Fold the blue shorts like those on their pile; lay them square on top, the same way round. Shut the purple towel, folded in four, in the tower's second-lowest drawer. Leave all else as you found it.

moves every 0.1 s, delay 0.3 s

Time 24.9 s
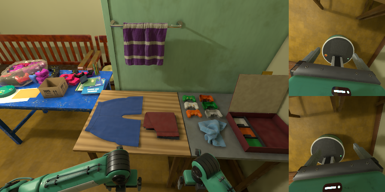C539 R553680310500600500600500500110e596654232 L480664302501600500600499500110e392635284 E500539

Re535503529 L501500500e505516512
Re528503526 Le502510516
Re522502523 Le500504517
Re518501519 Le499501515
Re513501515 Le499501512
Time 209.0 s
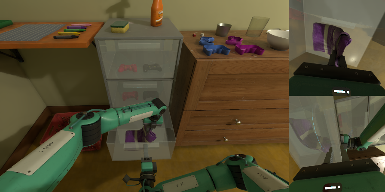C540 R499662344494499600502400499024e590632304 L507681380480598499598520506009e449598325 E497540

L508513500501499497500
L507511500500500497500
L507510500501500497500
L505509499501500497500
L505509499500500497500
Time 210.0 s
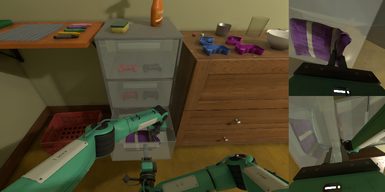C540 R499662344494499600502400499024e589632304 L515695381490599499599510506009e460605319 E497540

hold
hold
L501501500500500499510
L502503500500500499514
L503502499500500498500
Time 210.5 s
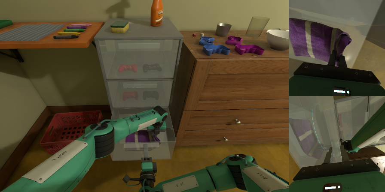C540 R499662344494499600502400499024e590632304 L515695381491600499599509506009e460605319 E497540

L503500499501500498513
L502499500501500498500
L502498500500500498512
L501496500500500498500
L501495499500500498507
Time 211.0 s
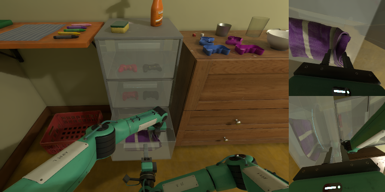C540 R499662344494499600502400499024e590632304 L516697381493600500600507505037e461606318 E497540

L500494499500500498500
L501493499500500498503
L500490500e493495504
L500487499500500499500e491493505
L498481500501500498500e485492508
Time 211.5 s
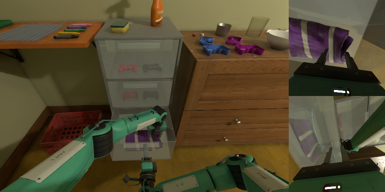C540 R499662344494499600502400499024e590632304 L517694381497600500600503505059e457606319 E497540

L498476500500500498503
L497472500
L498472499500500499500
L498481499
L499492499
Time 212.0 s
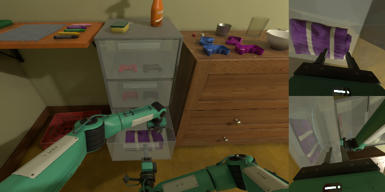C540 R499662344494499600502400499024e590632304 L517686381499600500600501505062e451602322 E497540

hold
hold
L498480499500500500507
L496460499500500499513
L493451499e477477510
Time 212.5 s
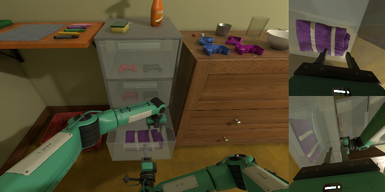C540 R499662344494499600502400499024e590632304 L516680381500600500600500506062e446599324 E497540

L491454497500500500519e479477509
L489457496e480479507
L488459495500500500517
L486464494
L485467494500500500504
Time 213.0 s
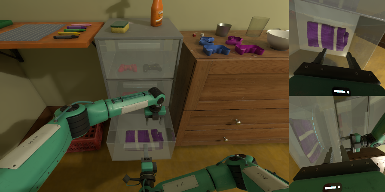C540 R499662344494499600502400499024e590632304 L513661380500600501600500505078e438591328 E497540

L484472493499503500500
L483473492499507500504
L481475489500509500500
L479476487500509500504e474486499
L477477484500509500500
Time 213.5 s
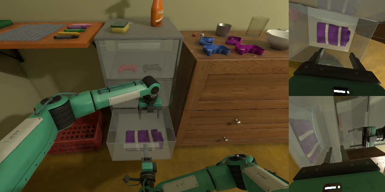C540 R499662344494499600502400499024e590632304 L506644377500600500600500503093e426583329 E497540

L474477481500509501504
L472478478499509501500
L471479477499509500503
L468481475500509500500
L466482473500509500500
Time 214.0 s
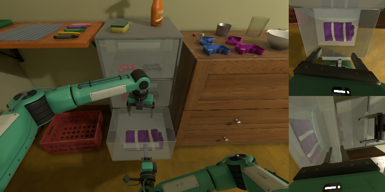C540 R499661344494499600502400499024e590632304 L492630367500600501599500484101e408576327 E497540

L465484470499509500500
L463486469499509500505e461491481
L461488467500509500500
L460490466500509500500
L458493464499509501500
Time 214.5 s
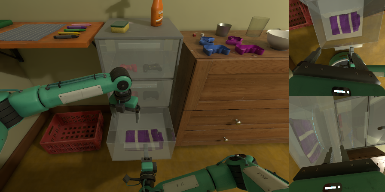C540 R499661344494499600502400499024e590632304 L476622355500600500595500470109e392573321 E497540

L460496466499508501500
L474498477
L490499491
hold
hold
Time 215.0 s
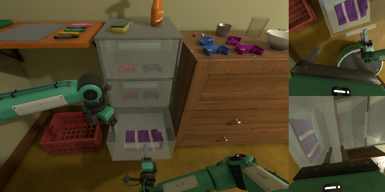C540 R500662345494499600502400499024e590632304 L455619337500600501590500456109e368570305 E497540

L501499500500501500500
hold
R501500501 L501499499500500500500
R501500506
R500500511
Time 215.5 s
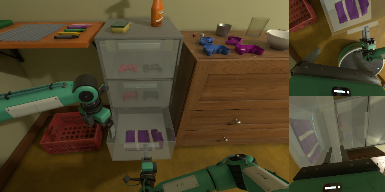C540 R499662345494499600502400499024e590632304 L455619337500600500589500455109e368570304 E497540

R500500515e499494508 L500500500
R500500516
R500500517
R500500518
R500500520
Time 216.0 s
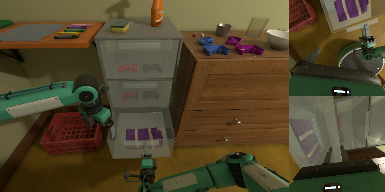C540 R499661349494499600502400499024e590630306 L455619337500600500589500455109e368570304 E497540

R500500522
R500500524
R499500526e496491510
R499500528
R499500529
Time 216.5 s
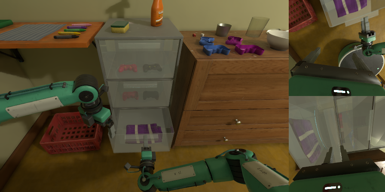C540 R499662358494499600502400499024e589629308 L455619337500600500589500455109e368570304 E497540

R499500529
R499500529
R499500529e494492509
R499500529e493492510
R499500528e493493509
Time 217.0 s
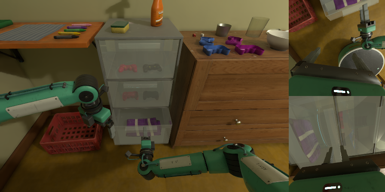C540 R498662374494499600501400499024e587625312 L455619337500600500589500455109e368570304 E497540

R499500526e493494507
R499500525
R499500523
R499500520
R499499518
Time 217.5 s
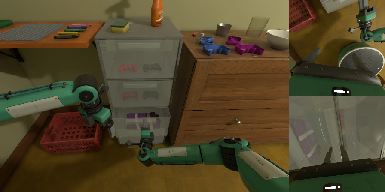C540 R497662388494499600501400499024e583622316 L455619337500600500589500455109e368570304 E497540

R500499517
R500499515
R500499514
R499499513
R499499512e493495505
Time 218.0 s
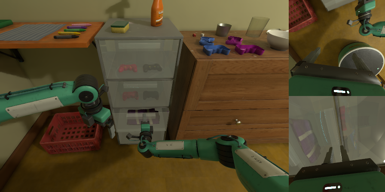C540 R497662396494499600501400499024e581621317 L455619337500600500589500455109e368570304 E497540

R500499511
R500499510
R500499506
R500499502
hold
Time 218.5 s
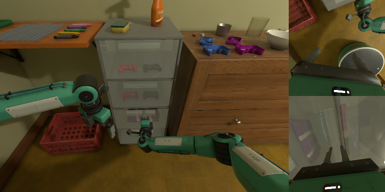C540 R496662403494499600501400499024e578619319 L455619337500600500589500455109e368570304 E497540

hold
R500499501
hold
R500500501
hold
hold
R500500501499500499526
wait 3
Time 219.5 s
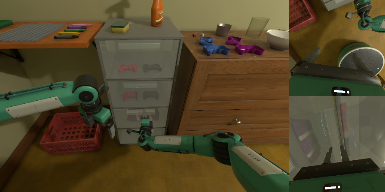C540 R496662404494499600501400499024e577619319 L455619337500600500589500455109e368570304 E497540

hold
hold
R501498491
R501498482500500500506
R501499476
R502500475500500500505e508503496
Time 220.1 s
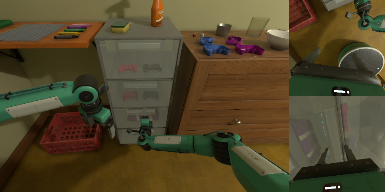C540 R496662405494500600500400500050e577619319 L455619337500600500589500455109e368570304 E497540

R503500474
R503499473500500500506
R504499471
R506498470501500500508
R509498469e514503493
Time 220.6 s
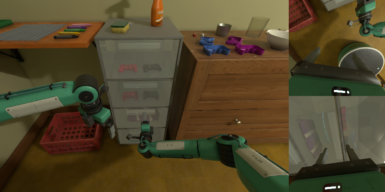C540 R497662392494501600500400501066e583621316 L455619337500600500589500455109e368570304 E497540

R513497468501500500510e517502493
R516496467e519502491
R519496465500500500512e521502489
R521496464e523501488
R522495463500500500514e523501487
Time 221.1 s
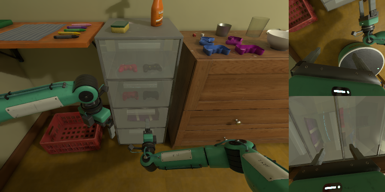C540 R501661378494500600500400500084e590622313 L455619337500600500589500455109e368570304 E497540

R524494462e524500486
R524495463e523500485
R516497476
hold
hold
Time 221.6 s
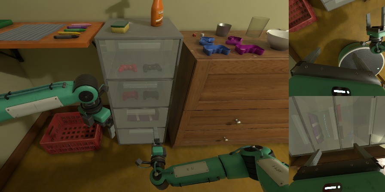C540 R514659357494501600500400501110e605623305 L455619337500600500589500455109e368570304 E497540

R500499500
hold
hold
hold
hold
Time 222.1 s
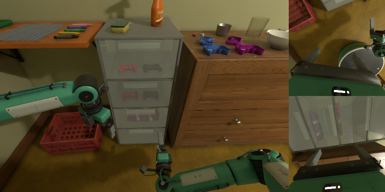C540 R517659353494500600500400500110e606623304 L455619337500600500589500455109e368570304 E497540

hold
hold
hold
hold
hold
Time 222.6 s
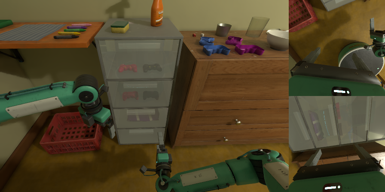C540 R517659353494500600500400500110e606623304 L455619337500600500589500455109e368570304 E497540

done
